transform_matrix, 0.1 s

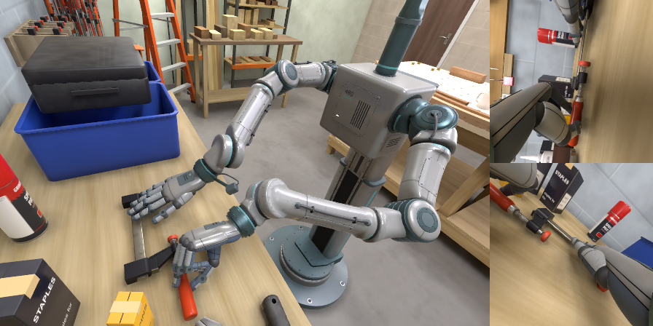R 754 63 -22, 21 0 -98, 98 -4 21, 27, tips 55 104 75, 27 141 91, 4 150 96, -18 142 92, -40 120 81. L 772 258 19, 51 51 -69, -85 43 -31, 1, tips 17 -35 121, 15 -66 123, 7 -35 83, -8 -31 76, -18 -31 67. Camera 802 468 470, -40 -68 -61, -89 44 9
right matrix: 0.037 0.976 0.213 0.754 0.999 -0.038 -0.003 0.063 0.005 0.213 -0.977 -0.022; gripper: 0.027; thumb: 0.055 0.104 0.075; index: 0.027 0.141 0.091; middle: 0.004 0.150 0.096; ring: -0.018 0.142 0.092; little: -0.040 0.120 0.081
left matrix: -0.132 -0.849 0.512 0.772 -0.744 0.426 0.514 0.258 -0.655 -0.313 -0.688 0.019; gripper: 0.001; thumb: 0.017 -0.035 0.121; index: 0.015 -0.066 0.123; middle: 0.007 -0.035 0.083; ring: -0.008 -0.031 0.076; little: -0.018 -0.031 0.067

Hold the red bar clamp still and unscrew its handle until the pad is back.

right matrix: 0.040 0.980 0.193 0.753 0.999 -0.040 0.000 0.062 0.007 0.193 -0.981 -0.026; gripper: 0.023; thumb: 0.055 0.104 0.074; middle: 0.004 0.143 0.105; ring: -0.018 0.143 0.092; little: -0.039 0.121 0.081
left matrix: -0.158 -0.861 0.484 0.773 -0.742 0.427 0.517 0.259 -0.651 -0.277 -0.706 0.018; gripper: 0.000; thumb: 0.021 -0.068 0.101; index: 0.023 -0.027 0.106; middle: 0.007 -0.034 0.079; ring: -0.009 -0.030 0.072; little: -0.017 -0.031 0.064
